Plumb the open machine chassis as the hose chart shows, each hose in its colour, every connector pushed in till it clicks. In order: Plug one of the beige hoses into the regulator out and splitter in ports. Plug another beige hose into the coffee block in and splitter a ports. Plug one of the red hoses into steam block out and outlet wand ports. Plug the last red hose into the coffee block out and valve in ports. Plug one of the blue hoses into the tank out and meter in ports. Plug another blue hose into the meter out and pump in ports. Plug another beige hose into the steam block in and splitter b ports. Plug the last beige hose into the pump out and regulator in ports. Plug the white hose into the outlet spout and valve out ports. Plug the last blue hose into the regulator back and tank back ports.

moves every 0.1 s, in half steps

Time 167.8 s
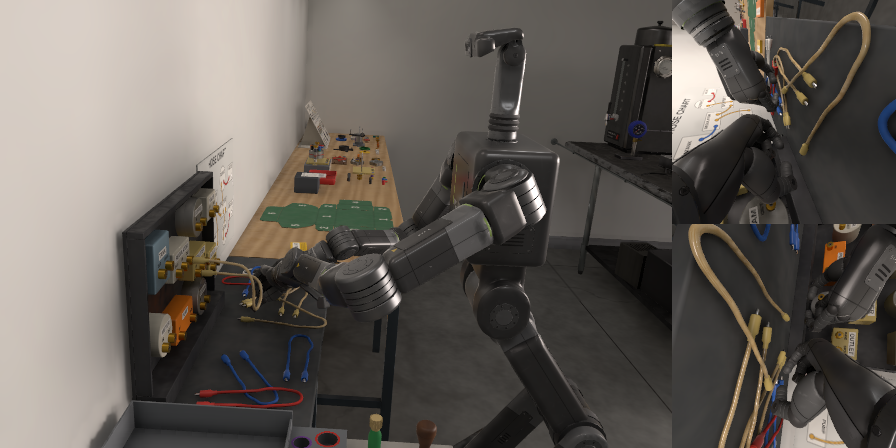C517 R467664626447569549432500427010t517529607i518565608m506543575r490540566l479539560e564637674 L455657590429570503494499400010t518471606i518435608m506456574r490460566l479461560e520603497

R500532503500508500500 L501498498
R503524500500506500500
R503516500
R501506498
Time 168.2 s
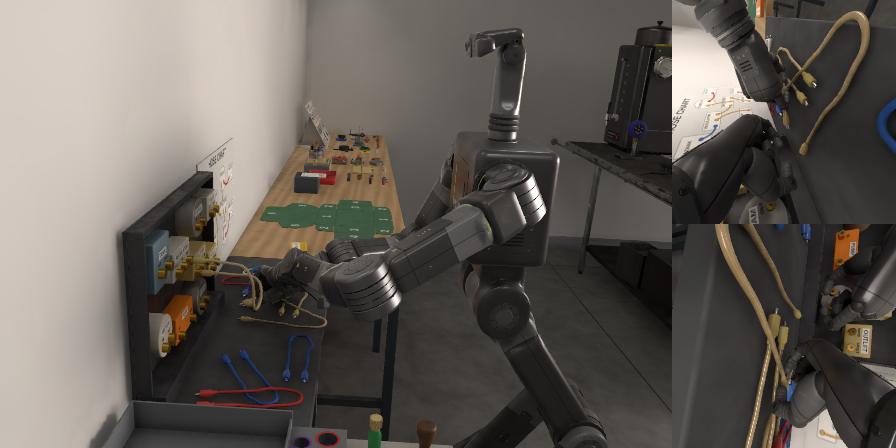C517 R467670626450569551429500430010t517529607i518565608m506543575r490540566l479539560e565639672 L455657590429570503494499400010t518471606i518435608m506456574r490460566l479461560e520603497

hold
hold
hold
Rt501503500i500497500
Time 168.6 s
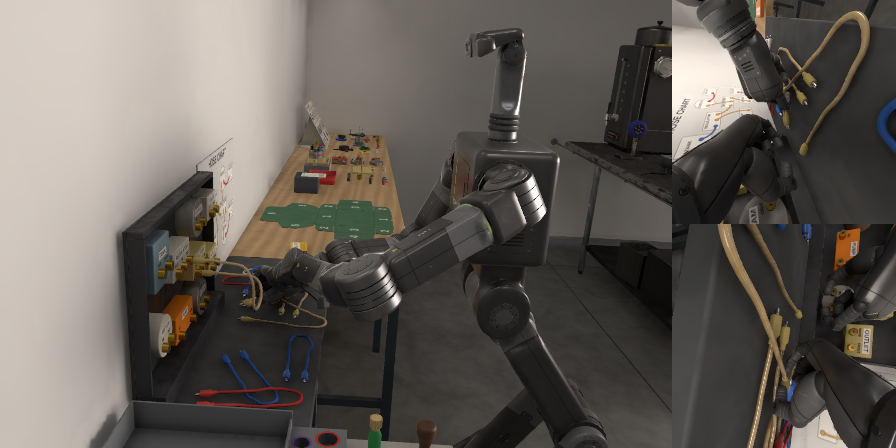C517 R467670626450569551429500430010t517529607i518565608m506543575r490540566l479539560e565639672 L455657590429570503494499400010t518471606i518435608m506456574r490460566l479461560e520603497

Rt500505500i500495500
Ri500494500
Ri501494500
Rt501502500i501494500
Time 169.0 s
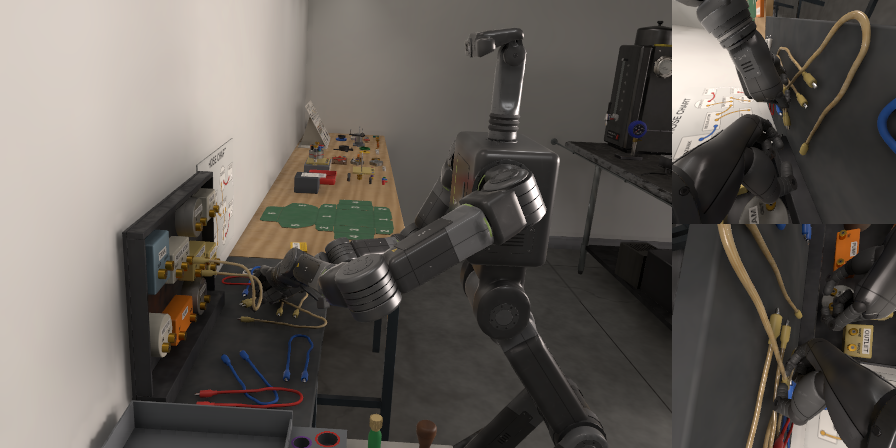C517 R467670626450569551429500430002t517533607i518558608m506543574r490540566l479539560e565639672 L455657590429570503494499400010t518471606i518435608m506456574r490460566l479461560e520603497

Rt501502500i501494500
Rt501503499i501494499
Rt501502499i501496498
Rt501509495i501491494m500500497r500500497l500500498
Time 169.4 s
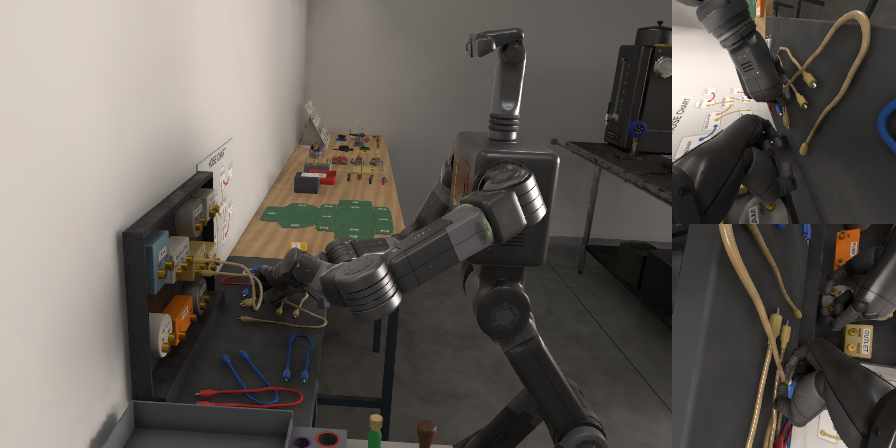C517 R467670626449569551429500430000t517534607i519554609m506543574r490540566l479539560e565639672 L455657590429570503494499400010t518471606i518435608m506456574r490460566l479461560e520603497

Rt502515492i503486490l501500497
R502498501t502517491i503484489m500500497r500500497 L502498501
R502488501500496500500m500500497r500500497l501501497 L504496505
R499478502500490500500t502512494i503488492m500500497r500500497 L504494511
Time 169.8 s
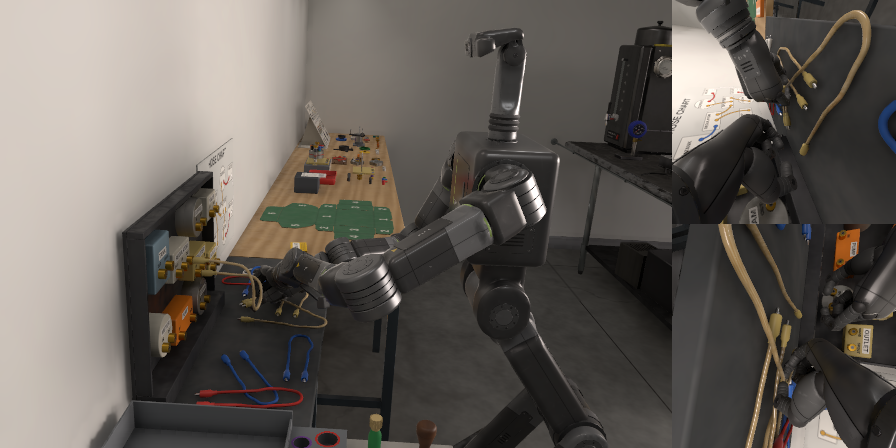C517 R467669626449569551429500429000t517535606i519554609m506543570r490540562l479539556e565639672 L455657591429570503494498400010t518471606i518435608m506456574r490460566l479461560e520603497

R494472505500480500500t501509495i501490493m500500497r500500497l500500498 L505492516
R490476507500474500500m500500497r500500497l500500498 L506496519503502500500
R486484509500472500500m500500497l500500498 L504502518
R483488510500472500500i497491494m500500497r500501497l500501498 L500510513
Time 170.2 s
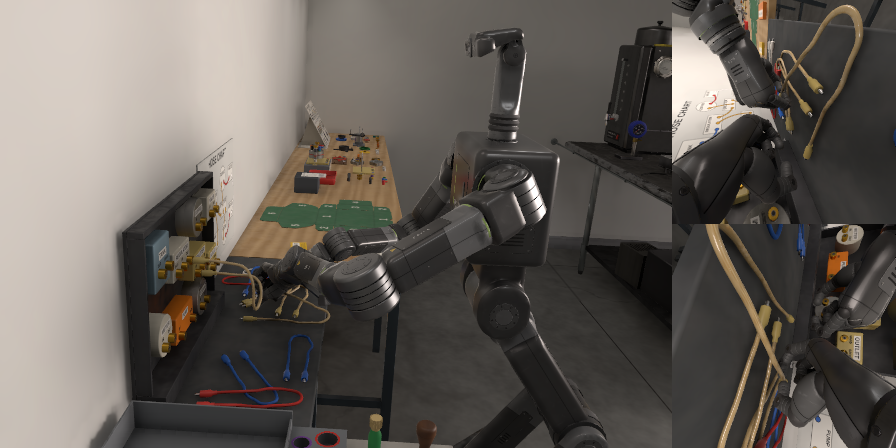C517 R465665627442569542442500419000t517536605i525552608m506543566r490540559l479540553e562634680 L456657594429570504493500400010t518471606i518435608m506456574r490460566l479461560e519604500

R480494513500478500500 L500512507
R480498513500484500500t502510496i497490494m500501498l500501498 L499512502
R488498506m500501498r500501499 L500506500
R496496502t502510495i500489492l500501499
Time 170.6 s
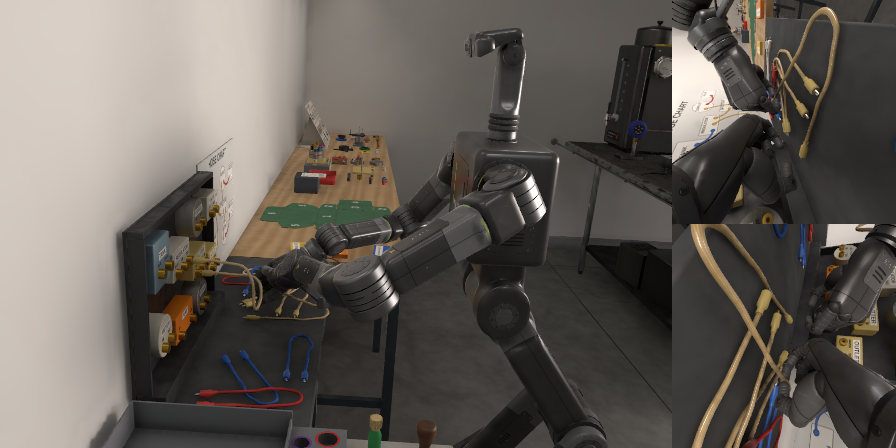C517 R461665629437569535452500412000t516536606i519554609m506544564r490541557l478541551e559628686 L455660595429570504493500400010t518471606i518435608m506456574r490460566l479461560e519605501

Rt502507496i501491494m500501499r499501499
Rr499501499
Rt502508497r500502499
hold
hold
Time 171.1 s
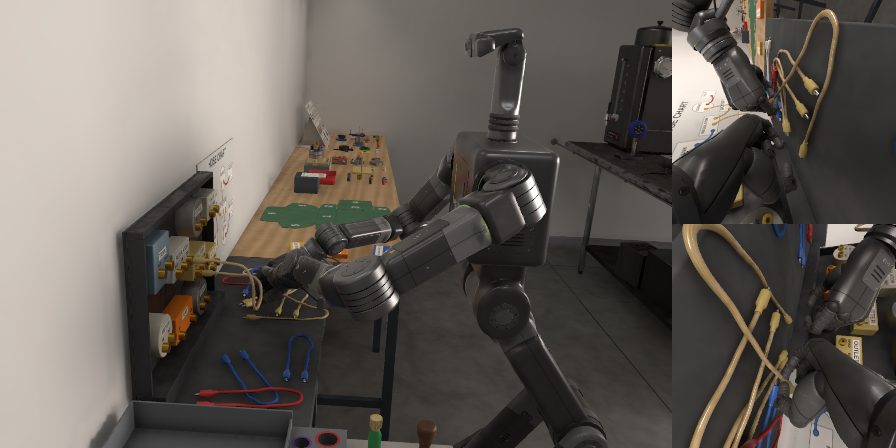C517 R461664629437569535452500412000t516535606i519553609m506545563r490543556l478542551e559628686 L455660595429570505493500400010t518471606i518435608m506456574r490460566l479461560e519605501

Ri502490494
Rt502509496
L501496498
hold
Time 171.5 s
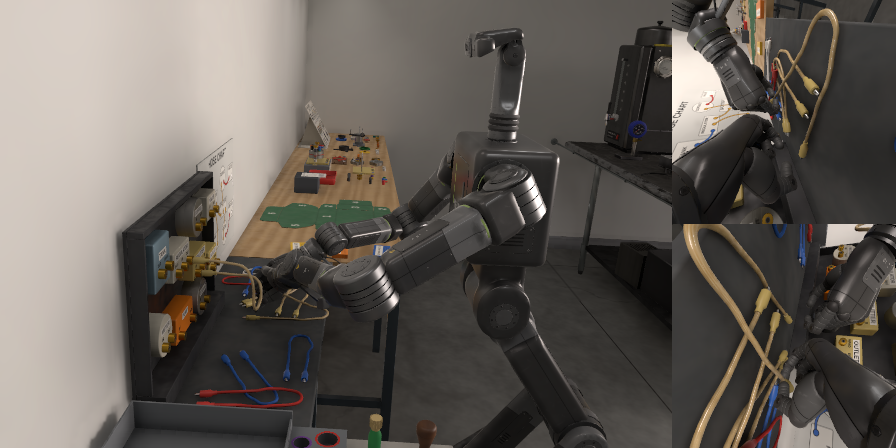C517 R461664629437569535452500412000t516535606i520553609m506545563r490543555l478542551e559628686 L455660595429570505493500400010t518471606i518435608m506456574r490460566l479461560e519605501

Rt502510495i501489493
hold
Rt502511495 L504508505502496501500
L505526516502490501500
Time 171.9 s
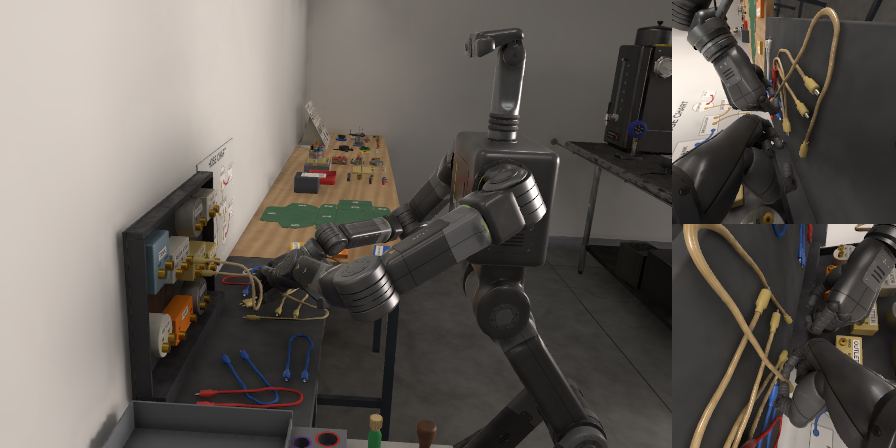C517 R461664629437569535452500412000t516536606i520553609m506545563r490543555l478542551e559628686 L455660595429570504494500400010t518471606i518435608m506456574r490460566l479461560e520606502

L507540520500486503500
L505540516500482503500
L504536508499482502500
L503528502500486500500
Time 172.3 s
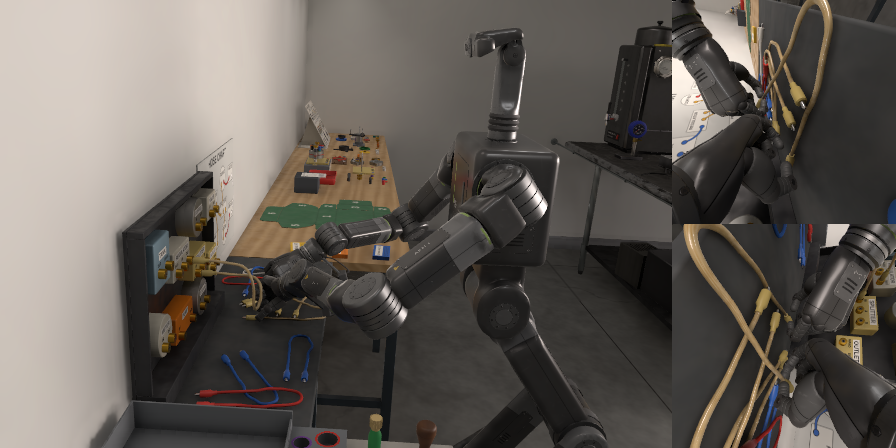C517 R461664629437569535452500412000t516536606i520553609m506545563r490543555l478542551e559628686 L456668599428570496506500400010t518471606i518435608m506456574r490460566l479461560e525617508

L501522498502492501500
L501518498
L501512498
Lt501500501i500500501
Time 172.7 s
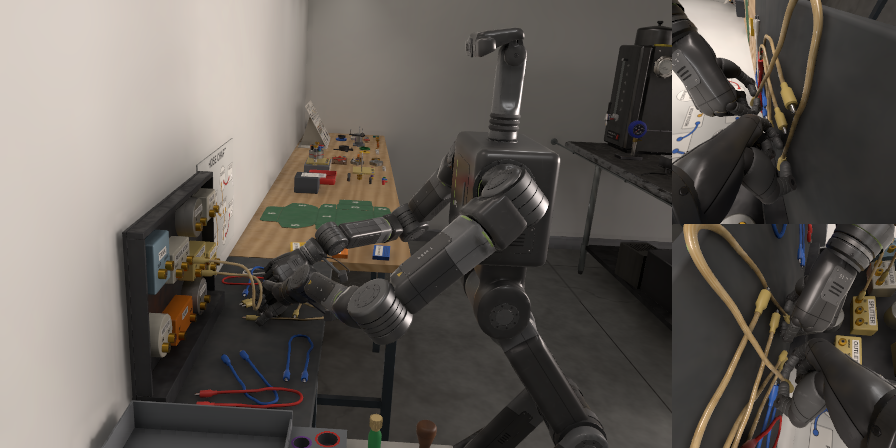C517 R461664629437569535452500412000t516536606i520553609m506545563r490543555l478542551e559628686 L456671599428569494509501400010t517471605i518436607m506456574r490460566l479461560e527620510

hold
hold
Lt501496501i500504501
hold
Li500504501
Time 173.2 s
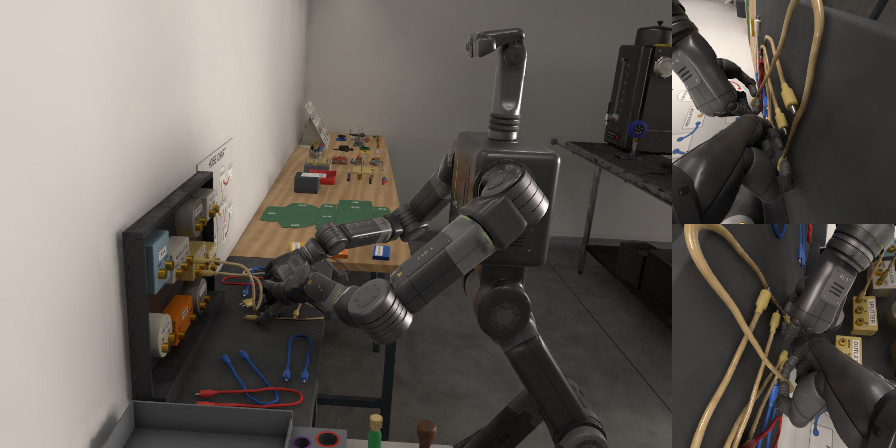C517 R461664629437569535452500412000t516536606i520553609m506545563r490543555l478542551e559628686 L456671599428569495509502400006t516468606i518437607m506456574r490460566l479461560e527620510

Lt501497500i500505500
hold
Lt501498500i501505500
Lt501498500
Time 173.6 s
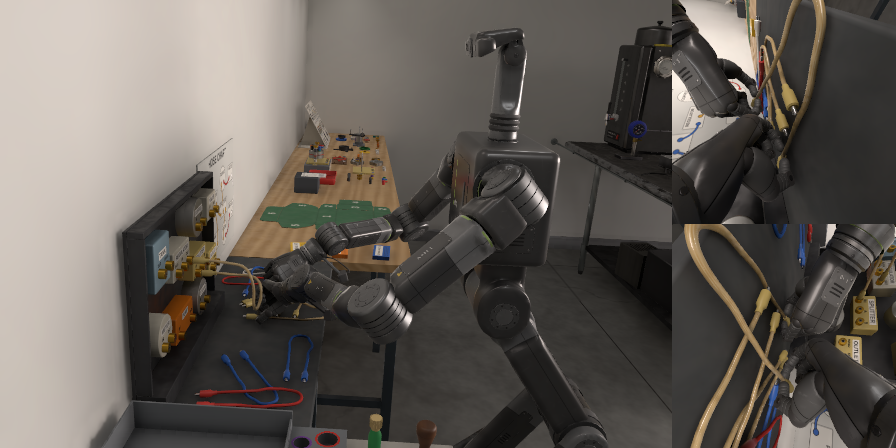C517 R461664630437569535452500412000t516536606i520553609m506545563r490543555l478542551e559628686 L456671600428569495509502400002t517465606i518440607m506456574r490460566l479461560e527620511

Lt501498500i501505500
Lt501498500
Li500505500
Lt501502500i500502500
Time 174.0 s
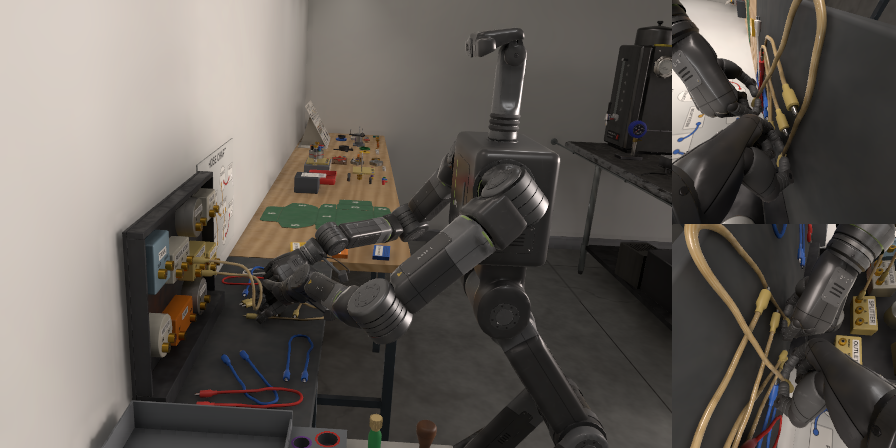C517 R461664629437569535452500412000t516536606i520553609m506545563r490543555l478542551e559628686 L456671600428569495509502400000t517464606i518443607m506456574r490460566l479461560e527620511

Lt501497498i501504498m500500499r500500499l500500499
Lt502491495i502509495m500500497r500500497l500500497
Lt503486492i503513492m500500497
R501488498 L503498492t502487493m500500497r500500497l501500497
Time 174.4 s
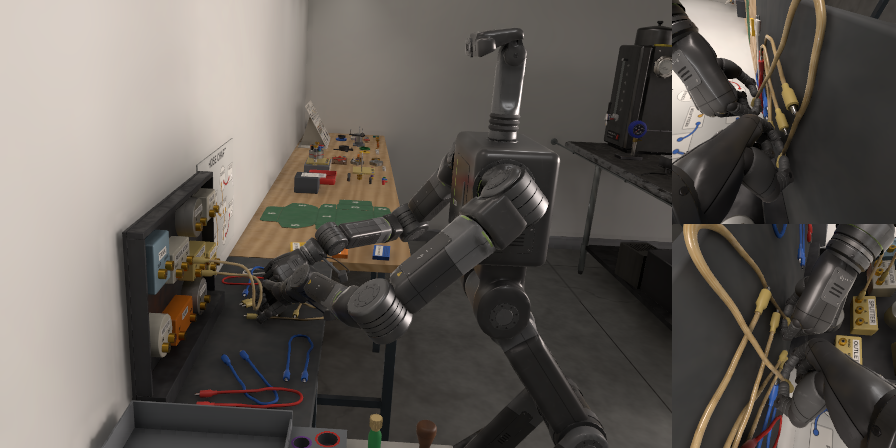C517 R461664629437569535452500412000t516536606i520553609m506545563r490543555l478542551e559628686 L456671600428569495509502400000t517463605i519443606m506456571r490460564l479461557e527620511

R500470497 L502472491m500500497r500500497l501499497
R496448492500496500500 L497440488i503513493m500500497r500500497
R493426482500492500500 L493416482499504502500t501490495i502510495m500500497r500500497l500500498
R490412473500486500500 L492408474t501494497i501506497m500500497r500500497l500500498
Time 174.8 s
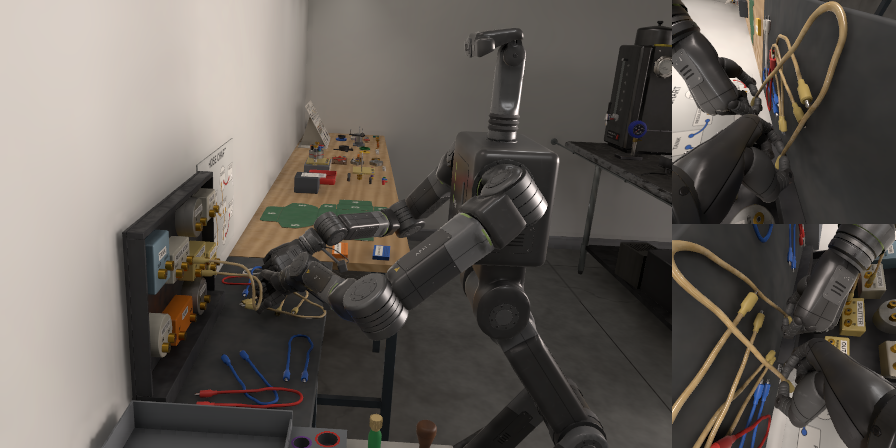C517 R460655628436569533454500411000t516536606i520553609m506545563r490543555l478542551e556625688 L455661597428569494508501400000t517463605i519444607m506456568r490460560l479460554e524615506

R485408466500480500500 L489404464498504499500i501506497m500500497l500500498e471430456
R481410461500476500500 L485404459498506499500m500500497r500499497l500499498
R479410457500474500500i502488492 L482402454t501493497i501507497
R479412455500474500500t503512495 L480406453501504498500t501494497i501506497m500499498l500499499
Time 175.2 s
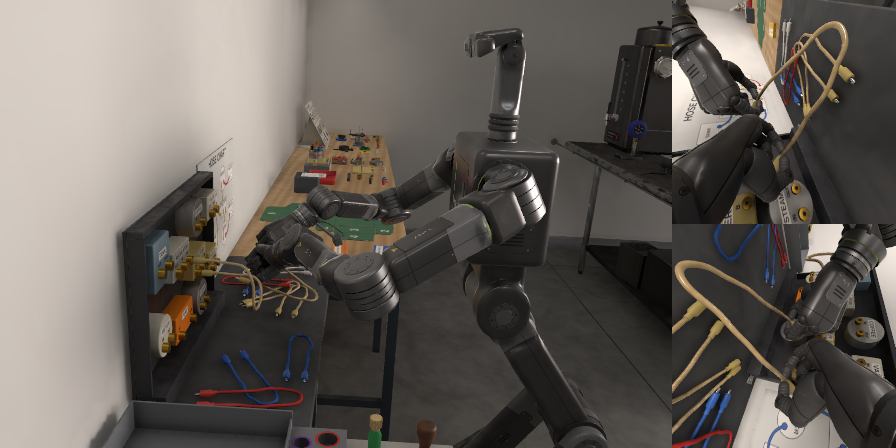C517 R456637620432569523469500405000t516536606i519553609m506545563r490543555l478542551e545616689 L452642590428569496505499400000t518463605i519444607m506456564r490459557l479460552e519601497

R477414453500472500500t502512494 L480408450501506498500r500499499l500499499
R476414452498472499500t503512494i503487492 L478410449498506499500
R476416452498474499500i503487491 L478410449498504499500r499498499l500499500
R475418449500478500500t503513494 L476410448500504500500
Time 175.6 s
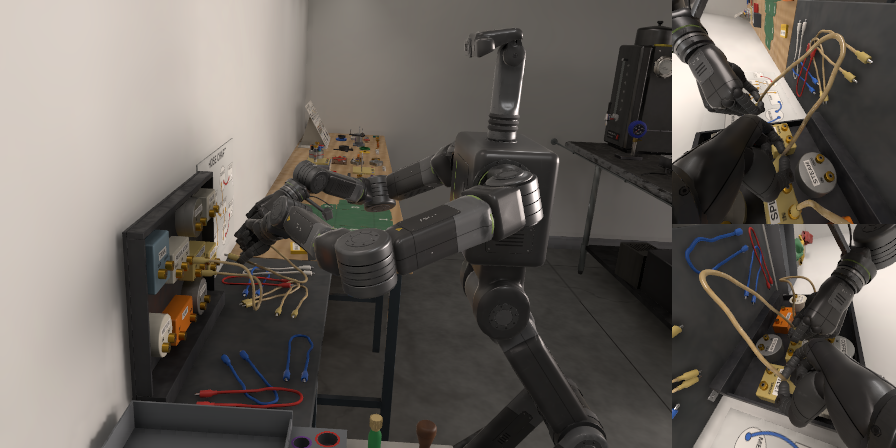C517 R450619610429570509488500401000t516536606i519553609m506545563r490543555l478542551e534606685 L447623579428570498502499400000t518463606i519444607m506455563r490458556l478459551e518586488

R475422449500482500500t503513493 L476414448500504500500
R477428453500486500500i503486490 L479424452500504500500
R483444465t503514493 L486440462498504499500
R489462477 L492458474
